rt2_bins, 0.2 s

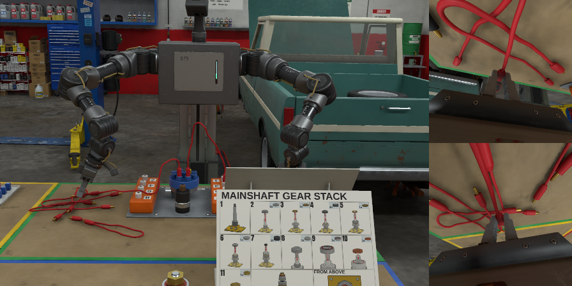R 492 -445 67, 3 -42 -91, 100 8 0, 16. L 351 372 53, -57 0 -82, 0 -100 0, 15. Base. Camera 2073 -22 697, -96 5 -26, 4 100 2

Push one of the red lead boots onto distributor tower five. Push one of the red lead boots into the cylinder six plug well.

0 128 128 128 128 128 128 255 128 128 132 128 128 128 255 128 128 128
